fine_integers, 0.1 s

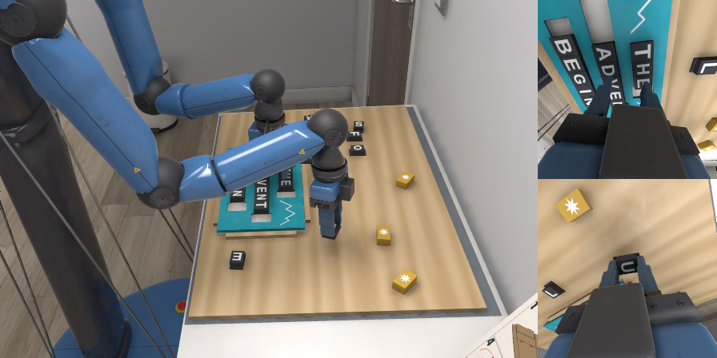R 524 -139 859, 4 -5 -100, -40 -91 3, 33. L 404 72 849, 0 0 -100, 95 -31 0, 49. Base. Camera 443 -947 1590, -4 80 -60, 100 1 -6
52443,-13866,85907,30293,-6398,711,3299,40437,7173,84943,25398,18447,-75,4895,0,0,0

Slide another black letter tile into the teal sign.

49617,-12223,85876,30820,-484,606,2411,42404,13154,84913,27183,15689,54,4895,0,0,-1
